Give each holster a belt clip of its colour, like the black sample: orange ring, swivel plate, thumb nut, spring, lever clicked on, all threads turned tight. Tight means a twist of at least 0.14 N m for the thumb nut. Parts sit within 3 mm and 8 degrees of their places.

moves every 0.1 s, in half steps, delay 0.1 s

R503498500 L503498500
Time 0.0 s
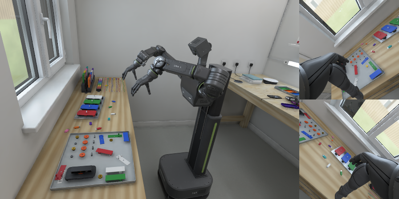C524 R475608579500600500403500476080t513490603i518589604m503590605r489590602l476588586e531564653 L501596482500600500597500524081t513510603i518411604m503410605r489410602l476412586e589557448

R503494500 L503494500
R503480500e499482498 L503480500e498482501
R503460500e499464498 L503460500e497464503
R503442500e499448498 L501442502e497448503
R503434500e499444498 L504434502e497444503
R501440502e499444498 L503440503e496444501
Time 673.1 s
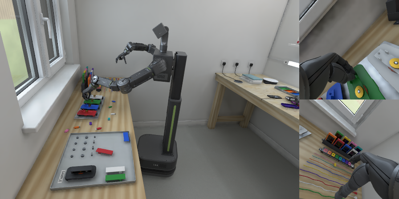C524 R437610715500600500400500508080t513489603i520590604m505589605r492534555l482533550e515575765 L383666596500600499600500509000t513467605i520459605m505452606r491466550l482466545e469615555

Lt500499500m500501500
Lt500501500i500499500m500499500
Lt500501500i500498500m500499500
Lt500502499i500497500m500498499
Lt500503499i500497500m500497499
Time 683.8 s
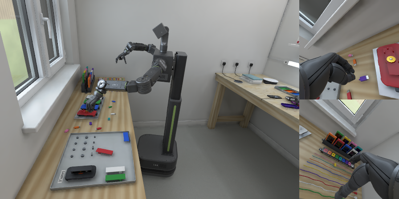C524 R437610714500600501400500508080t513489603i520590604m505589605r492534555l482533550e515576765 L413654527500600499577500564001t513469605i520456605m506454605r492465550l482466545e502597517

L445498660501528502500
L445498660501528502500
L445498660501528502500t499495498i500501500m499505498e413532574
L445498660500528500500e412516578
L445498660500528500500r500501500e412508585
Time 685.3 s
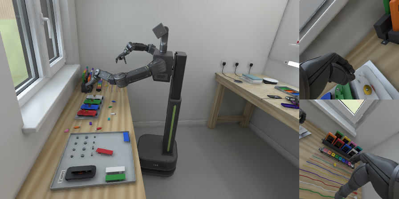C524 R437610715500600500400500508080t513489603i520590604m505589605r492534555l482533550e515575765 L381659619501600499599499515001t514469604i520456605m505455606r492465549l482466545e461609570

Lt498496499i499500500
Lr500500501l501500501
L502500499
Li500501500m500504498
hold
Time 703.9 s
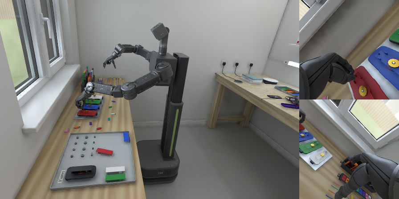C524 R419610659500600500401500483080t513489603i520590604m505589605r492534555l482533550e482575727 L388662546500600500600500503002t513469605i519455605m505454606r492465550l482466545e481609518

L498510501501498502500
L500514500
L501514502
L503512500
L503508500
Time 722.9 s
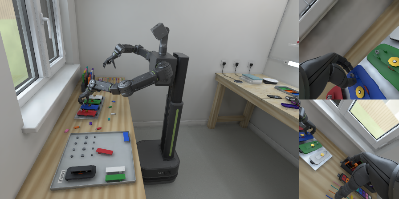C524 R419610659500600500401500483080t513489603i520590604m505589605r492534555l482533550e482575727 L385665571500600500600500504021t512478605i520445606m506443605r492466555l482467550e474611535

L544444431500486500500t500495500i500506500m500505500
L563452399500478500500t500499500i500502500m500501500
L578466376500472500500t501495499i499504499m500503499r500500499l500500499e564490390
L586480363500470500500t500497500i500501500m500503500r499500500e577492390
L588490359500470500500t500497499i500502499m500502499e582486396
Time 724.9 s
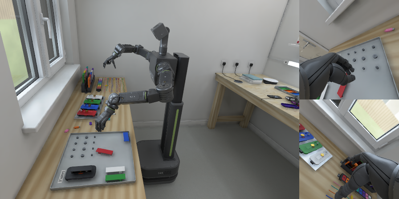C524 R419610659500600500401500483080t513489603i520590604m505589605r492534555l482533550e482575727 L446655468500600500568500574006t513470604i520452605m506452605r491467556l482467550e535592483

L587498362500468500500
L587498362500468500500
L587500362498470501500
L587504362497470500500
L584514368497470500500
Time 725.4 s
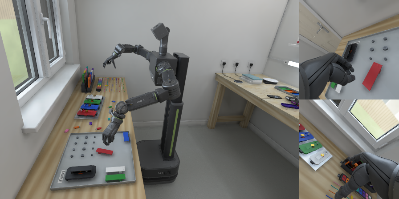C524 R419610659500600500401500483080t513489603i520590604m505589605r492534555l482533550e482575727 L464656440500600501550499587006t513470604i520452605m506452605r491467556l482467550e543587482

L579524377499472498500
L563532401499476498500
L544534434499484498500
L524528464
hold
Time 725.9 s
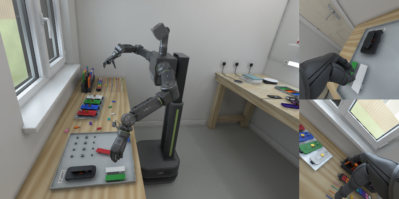C524 R419610659500600501401500483080t513489603i520590604m505589605r492534555l482533550e482575727 L477661418500600501535499594006t513470604i520452605m506452605r491467556l482467550e542589482

hold
hold
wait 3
L501498504
L500498506
L500498506
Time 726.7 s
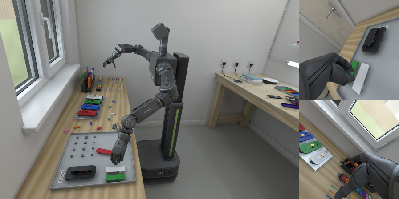C524 R419610659500600501401500483080t513489603i520590604m505589605r492534555l482533550e482575727 L477663417501600500534500594006t513470604i520452605m506452605r491467556l482467550e541591482

L500498506
hold
hold
hold
L503508500500498503500
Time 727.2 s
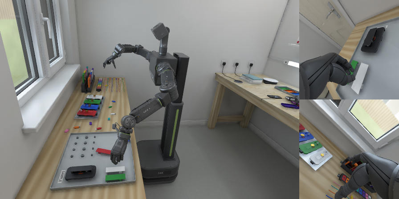C524 R419610659500600501401500483080t513489603i520590604m505589605r492534555l482533550e482575727 L477663417501600500534500594006t513470604i520452605m506452605r491467556l482467550e541591482

L503518500
L503532500500496503500
L501540502
L501538502
L503534503
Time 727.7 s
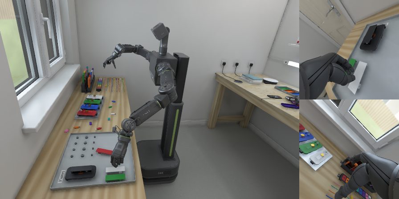C524 R419610659500600501401500483080t513489603i520590604m505589605r492534555l482533550e482575727 L477668417500600500533500594006t513470604i520452605m506452605r491467556l482467550e539593483

L501524502
L501514502
L501510502
L501508502
L501506502
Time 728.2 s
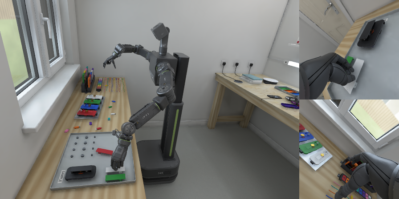C524 R419610659500600501401500483080t513489603i520590604m505589605r492534555l482533550e482575727 L477673417499600500533500595006t513470604i520452605m506452605r491467556l482467550e537596483

L503502503
L502500509
L505500515
L503500519
L503500521
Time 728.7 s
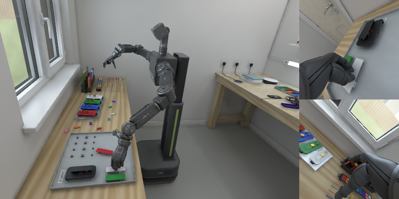C524 R419610659500600501401500483080t513489603i520590604m505589605r492534555l482533550e482575727 L477673418499600500533500595005t513469604i520452605m506452605r491467556l482467550e538596483

L501500523
L503500521
L503498516
L503494510t500505500i500497500m500497500
L502486506t500512500i500490500m500491500
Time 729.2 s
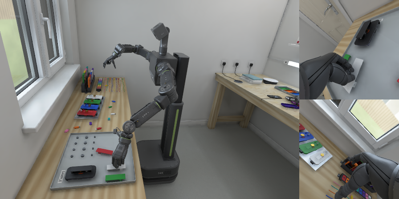C524 R419610659500600501401500483080t513489603i520590604m505589605r492534555l482533550e481575727 L477673422499600500533500595005t513469604i520451605m506452605r491467556l482467550e540594483

L501476502t500517500i500486500m500486500
L501466502t500516500i500485500m500484500
L501462502t500509500i500490500
L501460502
L501462502
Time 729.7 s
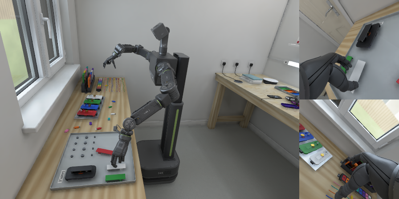C524 R419610659500600501401500483080t513489603i520590604m505589605r492534555l482533550e482575727 L478668422500600500533500595042t513488604i520434605m506433605r491467556l482467550e542591482

L501470502
L501478502
L501486502
L501490502
hold
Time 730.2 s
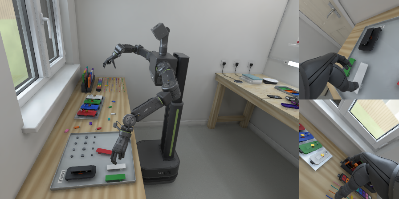C524 R419610659500600501401500483080t513489603i520590604m505589605r492534555l482533550e482575727 L477663422500600500533500595044t513489604i520433605m506432605r491467556l482467550e544589482

hold
hold
L507492502500490500500
L510490502500476500500
L514488504499458498500
L518492506500446500500
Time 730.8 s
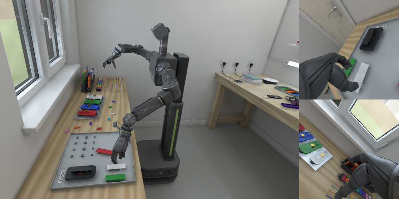C524 R419610659500600501401500483080t513489603i520590604m505589605r492534555l482533550e481575727 L478663422500600500528500596044t513489604i520433605m506432605r491467556l482467550e544588482

L518498506500440500500
L520506504500442500500
L517514504499452498500
L512518505499466498500
L508514503e486508502
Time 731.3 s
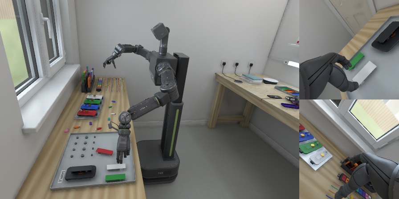C524 R419610659500600501401500483080t513489603i520590604m505589605r492534555l482533550e481575727 L481663423500600500490500600044t513489604i520433605m506432605r491467556l482467550e541591482

L504508502500492500500e486502499
hold
L501498502
hold
hold
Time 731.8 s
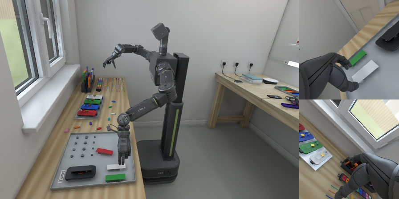C524 R419610659500600501401500483080t513489603i520590604m505589605r492534555l482533550e482575727 L482665423500600500482500598044t513489604i520433605m506432605r491467556l482467550e539592482

hold
hold
hold
L503498500
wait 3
L503508500500498500500
L503518500500496500500
L503534500
L503544500
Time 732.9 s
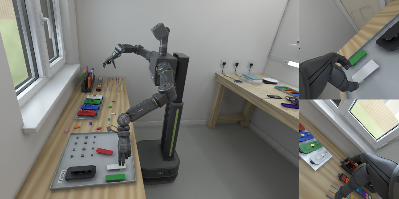C524 R419610659500600501401500483080t513489603i520590604m505589605r492534555l482533550e482575727 L482666423500600500481500598044t513489604i520433605m506432605r491467556l482467550e538592483

L503544500
L501538502
L501526502
L501516502
hold
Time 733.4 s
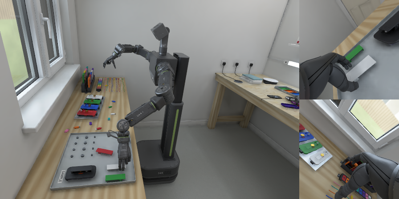C524 R419610659500600501401500483080t513489603i520590604m505589605r492534555l482533550e482575727 L482675422500600500480500598044t513489604i520433605m506432605r491467556l482467550e535597483

hold
hold
Lt500497500i500503500m500502500
Lt500495500i500505500m500505500
Lt500495500i500505500
Lt500495500i500505500m500504500
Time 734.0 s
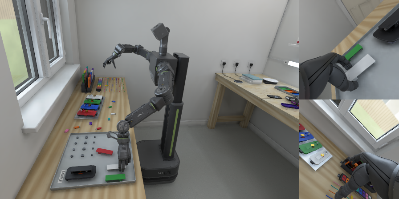C524 R419610659500600501401500483080t513489603i520590604m505589605r492534555l482533550e482575727 L483676422500600500480500598039t513487604i520435605m506434605r491467556l482467550e535597484

Lt500496500i500505500m500504500
Lt500496500i500505500m500504500
Lt500499500i500501500m500504500
Lt500501500i500499500m500504501
Lt500496499i500503499m500501500
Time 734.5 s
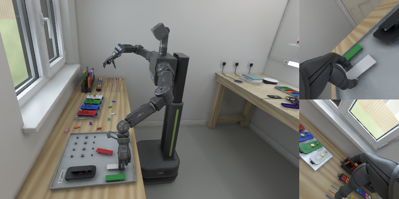C524 R419610659500600501401500483080t513489603i520590604m505589605r492534555l482533550e482575727 L482676422500600500480500598029t513483605i520441606m506440605r491467556l482467550e535597484

Lt501488498i499507499m499503499r500500498l501500498
Lt501481495i499509498m499506497
Lt502481495i499509498m500507497r500500497l501500498
Li499510497m500508497l501500498
L501494502r500500498
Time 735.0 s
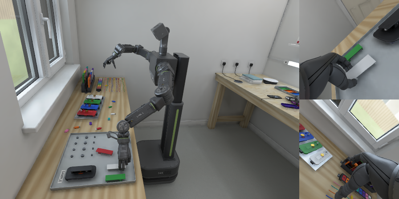C524 R419610659500600501401500483080t513489603i520590604m505589605r492534555l482533550e482575727 L482676422500600500480500598027t513481604i520442605m505441605r491467554l482467548e535597484

L501486502r500500498l500500498
L501474502i499510498r500500498l500500498
L501462502
L501442502r500500498l500500498
L501426502
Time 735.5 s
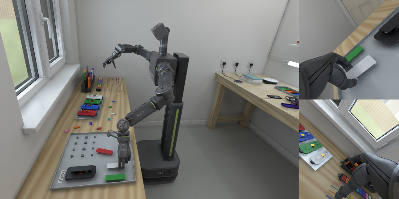C524 R419610659500600501401500483080t513489603i520590604m505589605r492534555l482533550e482575727 L482673422500600500480500598027t513481604i520442605m505441605r492467551l482467545e536596483

L503420503
L503426503t501482495r500499498l500499499
L501448502
L501472502
hold
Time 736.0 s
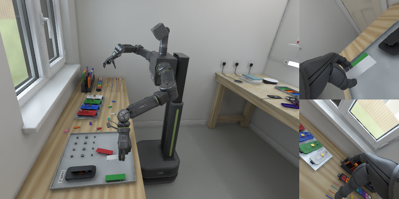C524 R419610659500600501401500483080t513489603i520590604m505589605r492534555l482533550e482575727 L482659422500600500480500598027t512481604i520442606m505441605r492466548l482466544e540590482

L501496502
hold
Lr500499500l500499499
B499500496
B497499484
B494499467
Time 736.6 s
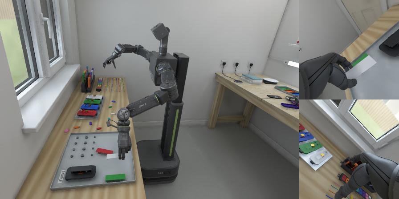C524 R419610659500600501401500483080t513489603i520590604m505589605r492534555l482533550e482575728 L482658423500600500481500598027t512481604i520442606m505441605r492465548l481465543e540589482

Lt502482495r500499499 B490499451
B487498439
B486498432
B486498429
B487498432
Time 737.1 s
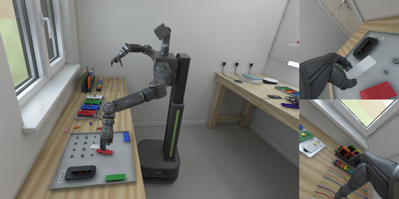C524 R434610683500600501400500501080t513489603i520590604m505589605r492534555l482533550e508575739 L454657439500600500498500600027t512481604i520442606m505441605r492464547l481465542e522589487

B488498439
B490499451
B493499466
B497500483
B499500489
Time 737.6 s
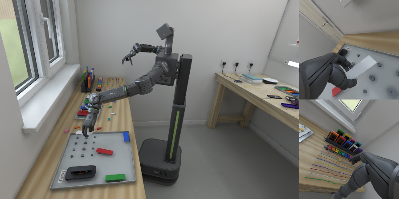C524 R456610706500600500402500521080t513489603i520590604m505589605r492534555l482533550e540575746 L427657463500600500518500598027t512481604i520442606m505441605r492464547l481465542e503589497

B500500480
B500499463
B499499448
B498499437
Lt503482495i498511497 B498499431
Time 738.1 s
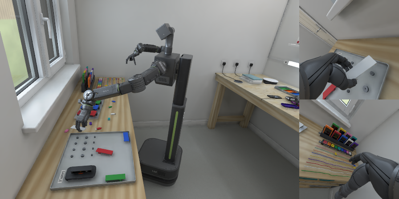C524 R466610716500600501405500531080t513489603i520590604m505589605r492534555l482533550e554575748 L412658477500600500528500596027t512481604i520442606m505441605r492464547l481465542e492589503

B499499429
B499499432
B499500440
B499500453
B499500469
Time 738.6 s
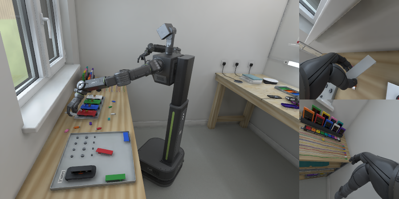C524 R494610736500600500415500553080t513489603i520590604m505589605r492534555l482533550e586575745 L384658517500600500551500586027t513481604i519442606m505442605r492464547l481465542e467589523

B500499485
hold
hold
hold
Lt501482496
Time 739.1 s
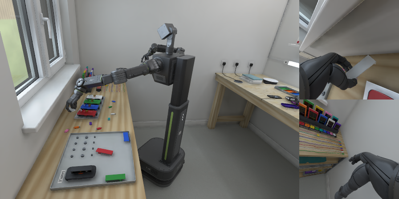C524 R501610740500600500418500558080t513489603i520590604m505589605r492534555l482533550e594575744 L379658528500600500556500583027t513481604i519442606m505442605r492464547l481465542e462589529

hold
hold
hold
L503490519500512500500
L504484539500528500500
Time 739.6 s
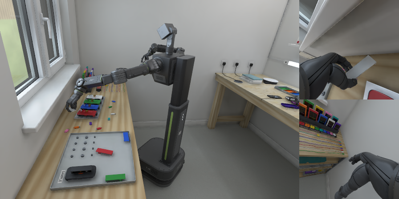C524 R501610740500600500418500558080t513489603i520590604m505589605r492534555l482533550e594575744 L379658528500600500556500583027t513481605i519442605m505442605r492464547l481465542e462589529

L506480566500548500500
L507482586500564500500
L506484600500574500500
L507488607500580500500
L507492607501580502500
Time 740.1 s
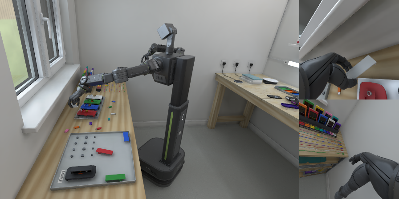C524 R501610740500600500418500558080t513489603i520590604m505589605r492534555l482533550e594575744 L379655541500600500579500561027t513481605i519442605m505442605r492464547l481465542e465586526

L508496608503582500500
L507498610503582500500
L507498610502580499500t500482495i500511497
L507498610500580500500
L506496608501580502500
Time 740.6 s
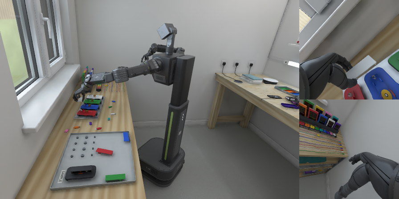C524 R501610740500600500418500558080t513489603i520590604m505589605r492534555l482533550e594575744 L381654563500600500600500508027t512481605i520442605m505442605r492464547l481465542e465586526

L506496608501582502500
L506498608503580500500
L506498608502580499500
L507498607502580499500
L507498607501580502500t503482495i498510497
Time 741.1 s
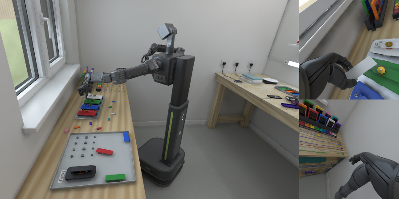C524 R501610740500600500418500558080t513489603i520590604m505589605r492534555l482533550e594575744 L382654585500600500589499454026t511481605i521443605m505441605r492464547l481465542e460591531

L507502607501582502500
L506504608501582502500e453534574
L507508607501580502500e454538584
L506510603501576502500e456538593
L507516594501570502500e460538598
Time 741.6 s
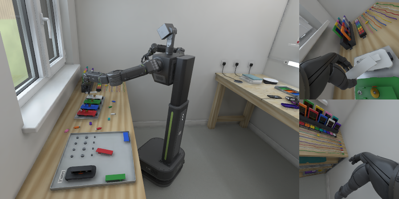C524 R501610740500600501418500558080t513489603i520590604m505589605r492534555l482533550e594576744 L383655607501600500549500413027t512481604i520442605m505442605r492464547l481465542e452598544

L507522576500556500500
L504522554500542500500
L505516530
hold
Lt504482495
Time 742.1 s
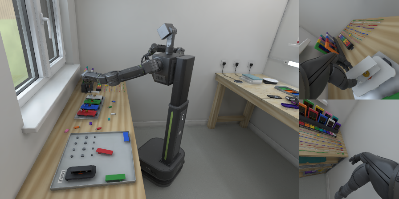C524 R501610740500600500418500558080t513489603i520590604m505589605r492534555l482533550e594575744 L384659622501600500513500401027t512481604i520442605m505442605r492464547l481465542e446604560

hold
hold
hold
hold
hold
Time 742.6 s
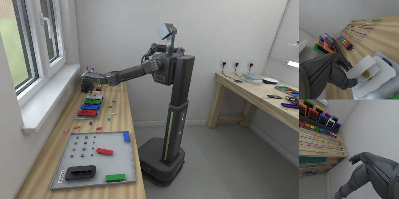C524 R501610740500600500418500558080t513489603i520590604m505589605r492534555l482533550e594575744 L384659622500600500512500401027t514481605i520442605m505442605r492464547l481465542e446604560

Lt501482495
hold
hold
L500500497503502500500
L502502493507502496500
L501504489512504495500
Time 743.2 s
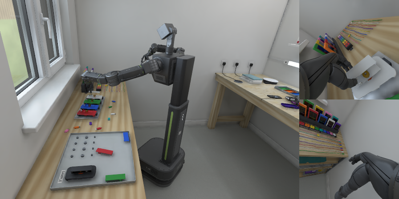C524 R501610740500600500418500558080t513489603i520590604m505589605r492534555l482533550e594575744 L384659622500600501512501401027t513481605i520442605m505442605r492464547l481465542e446604560

L500506484515504493500
L500506484516504494500
L501508486515502495500
L502510490512502498500t500482495m500507498
L503512495509500498500
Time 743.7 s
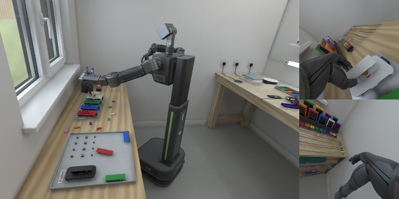C524 R501610740500600500418500558080t513489603i520590604m505589605r492534555l482533550e594575744 L384661620505599510510510401027t513481605i520442605m505442605r492464547l481465542e447606561

L503510497
L502508499503500500500
hold
L503502500
hold
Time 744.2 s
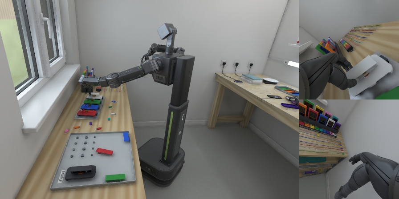C524 R501610740500600500418500558080t513489603i520590604m505589605r492534555l482533550e594575744 L384663619505599514510513401026t512481604i520442605m506441605r492464547l481465542e447608561

hold
L501498502
L501500502t503482495
hold
L503502500
L503502500
